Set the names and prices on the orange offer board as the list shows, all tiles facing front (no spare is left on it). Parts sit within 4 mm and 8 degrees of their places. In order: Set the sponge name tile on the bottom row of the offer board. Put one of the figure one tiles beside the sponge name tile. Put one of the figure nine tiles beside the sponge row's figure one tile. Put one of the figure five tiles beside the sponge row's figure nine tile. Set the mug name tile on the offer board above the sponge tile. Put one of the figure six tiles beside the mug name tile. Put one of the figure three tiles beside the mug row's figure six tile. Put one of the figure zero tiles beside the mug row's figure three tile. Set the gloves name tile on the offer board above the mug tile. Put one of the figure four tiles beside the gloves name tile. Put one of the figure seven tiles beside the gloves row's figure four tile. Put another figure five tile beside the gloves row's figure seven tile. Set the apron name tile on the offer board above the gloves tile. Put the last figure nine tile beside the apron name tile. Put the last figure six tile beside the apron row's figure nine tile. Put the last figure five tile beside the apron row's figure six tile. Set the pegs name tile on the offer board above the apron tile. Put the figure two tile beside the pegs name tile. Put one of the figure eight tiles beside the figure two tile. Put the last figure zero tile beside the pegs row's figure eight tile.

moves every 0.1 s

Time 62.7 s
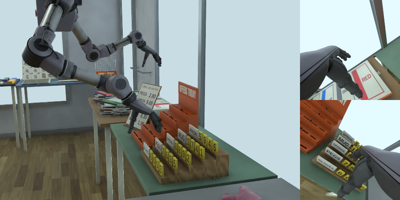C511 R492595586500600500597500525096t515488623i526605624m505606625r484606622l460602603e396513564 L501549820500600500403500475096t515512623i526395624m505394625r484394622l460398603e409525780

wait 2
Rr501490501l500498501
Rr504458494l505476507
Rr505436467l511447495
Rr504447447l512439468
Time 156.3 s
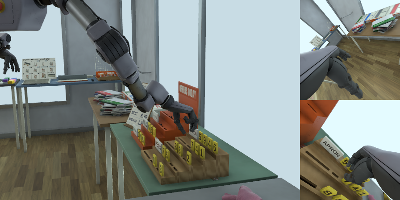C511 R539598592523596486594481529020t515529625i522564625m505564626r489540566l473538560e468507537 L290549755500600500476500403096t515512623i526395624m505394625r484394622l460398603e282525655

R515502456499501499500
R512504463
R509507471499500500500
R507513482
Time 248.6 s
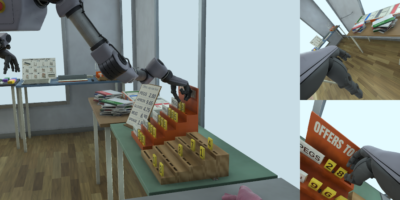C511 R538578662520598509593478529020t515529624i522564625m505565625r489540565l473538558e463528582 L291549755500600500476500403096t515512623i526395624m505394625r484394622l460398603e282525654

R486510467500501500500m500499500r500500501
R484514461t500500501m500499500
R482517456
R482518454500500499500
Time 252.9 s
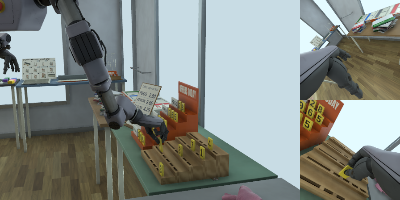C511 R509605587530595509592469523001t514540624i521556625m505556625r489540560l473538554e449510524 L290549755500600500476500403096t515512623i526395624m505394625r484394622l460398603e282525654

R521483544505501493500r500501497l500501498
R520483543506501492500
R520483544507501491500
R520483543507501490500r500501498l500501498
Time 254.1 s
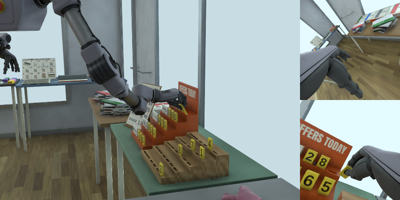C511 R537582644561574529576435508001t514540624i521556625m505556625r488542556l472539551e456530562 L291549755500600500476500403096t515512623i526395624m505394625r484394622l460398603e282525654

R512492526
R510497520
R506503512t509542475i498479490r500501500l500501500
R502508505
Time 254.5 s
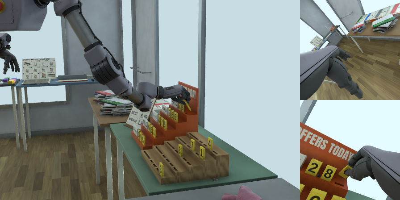C511 R541580653561573529575434508001t514540624i521556625m505556625r488542556l472540551e457531572 L291549755500600500476500403096t515512623i526395624m505394625r484394622l460398603e282525654

hold
R500502500
R500500500
hold
hold
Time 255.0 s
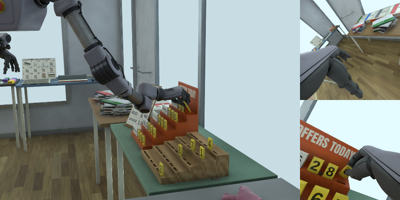C511 R541582654561573529575434508000t515540624i521556625m505555625r488543556l472540551e457531573 L290549755500600500476500403096t515512623i526395624m505394625r484394622l460398603e282525654

hold
hold
R496502498498496502500
R493505496497493504500
R493506495498495503500
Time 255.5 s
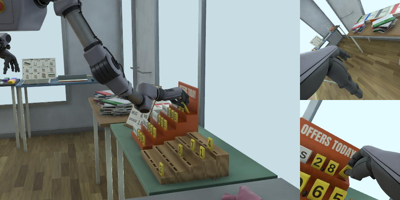C511 R539583652557576531576437514000t515540624i521556625m505555625r488543556l472540551e457531570 L291549755500600500476500403096t515512623i526395624m505394625r484394622l460398603e282525654

R494505497
R497503498498499504500
R502501497497499509500
R507498499495498513500
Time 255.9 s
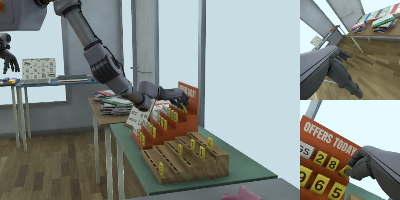C511 R539584651549582529582445518000t515540624i521556625m505555625r488543556l472540551e458530567 L291549755500600500476500403096t515512623i526395624m505394625r484394622l460398603e282525654

R508498502493498515500
R508500505490498514500
R509502507487498514500
R509505508486499514500
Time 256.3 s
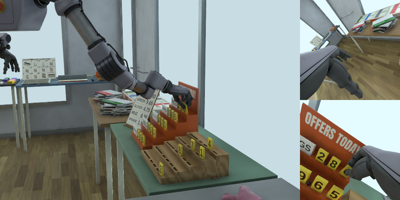C511 R542585654529594517591468528000t515540624i521556625m505555625r488543556l472540551e462528570 L290549755500600500476500403096t515512623i526395624m505394625r484394622l460398603e282525654

R507506507487500513500
R504504505491500508500
hold
hold
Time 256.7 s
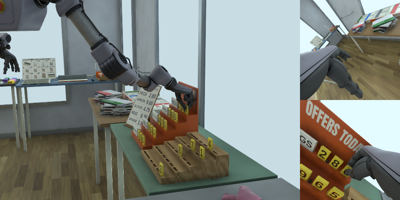C511 R543586655519598507593480531000t515540624i521556625m505555625r488543556l472540551e464527578 L290549755500600500476500403096t515512623i526395624m505394625r484394622l460398603e282525654

R500501499
Rt505533483i499484493m500485492
Rt502512496i500494498m500495498
R500500500t500499500i500501500m500501500
hold
R500500500i500501500
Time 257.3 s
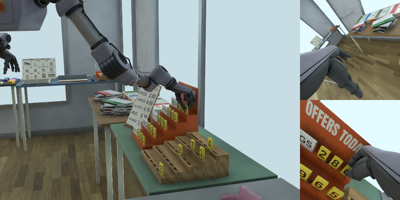C511 R543586655519598507593480530004t515538625i521558625m505557625r488543556l472540551e464527578 L291549755500600500476500403096t515512623i526395624m505394625r484394622l460398603e282525654

Rt500500499i500501500m500501500
Rt500498500i500503500m500503500
R500499500t500492499i501507500m500507500r500499503l500499502
R500498500t500490500i501509500m500508500r500499505l500499504
R500493500t500493500i501506500m500505500r500499505l500499504
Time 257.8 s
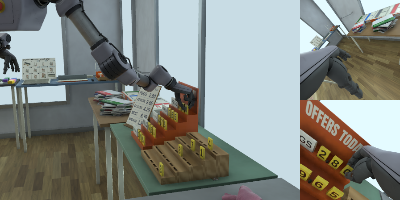C511 R543586655519598507593480530017t515532624i522564625m505563625r488542558l472540553e464527578 L290549755500600500476500403096t515512623i526395624m505394625r484394622l460398603e282525654

R500486500t500497500i500502500m500501500r500499506l500499505
R499478500i500499500r500499505l500499504
R495473500t500501500i500497500r500499504l500499504
R485475499500500499500r500499502l500499502
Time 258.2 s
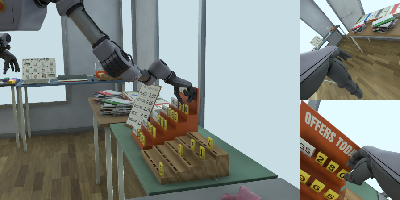C511 R542577655520598507593479530021t515529624i522566625m505564625r489541565l473538558e467524574 L291549755500600500476500403096t515512623i526395624m505394625r484394622l460398603e282525654

R474479498501501498500r500499501
R462486496501502496500
R453490496501502495500
R451493496502503495500
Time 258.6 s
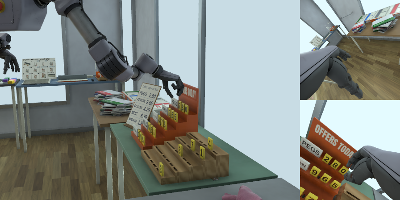C511 R526570653525596508592473528019t515530624i522564625m505564625r489540566l473538559e462527565 L290549755500600500476500403096t515512623i526395624m505394625r484394622l460398603e282525655

R453493497502503494500
R459494497501502495500
R465496497500501497500
R473497498
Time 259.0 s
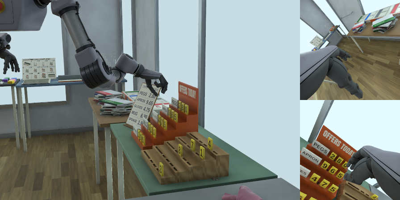C511 R510567652532594509591467524019t515530624i522564625m505564625r489540566l473538559e447534563 L290549755500600500476500403096t515512623i526395624m505394625r484394622l460398603e282525655

R481498499
R491498500500500500500
R497500500
hold
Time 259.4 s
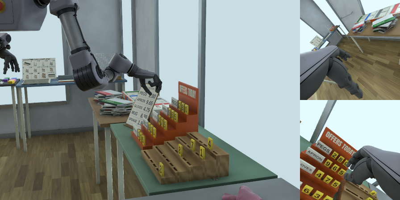C511 R503566651533594509591466524019t515530624i522564625m505564625r489540566l473538559e442536562 L290549755500600500476500403096t515512623i526395624m505394625r484394622l460398603e282525654

R500500500
hold
hold
hold
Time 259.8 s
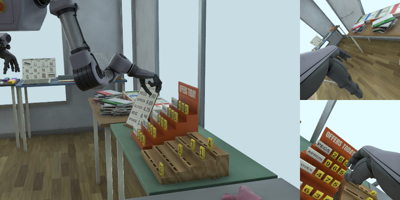C511 R503566651533594509591466524019t515530624i522564625m505564625r489540566l473538559e442536562 L290549755500600500476500403096t515512623i526395624m505394625r484394622l460398603e282525654

hold
hold
hold
hold
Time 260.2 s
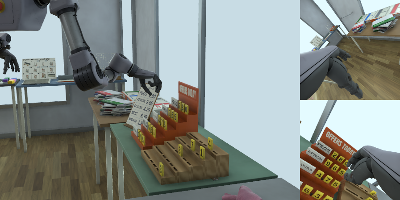C511 R503566651533594509591466524019t515530624i522564625m505564625r489540566l473538559e442536562 L290549755500600500476500403096t515512623i526395624m505394625r484394622l460398603e282525654

done
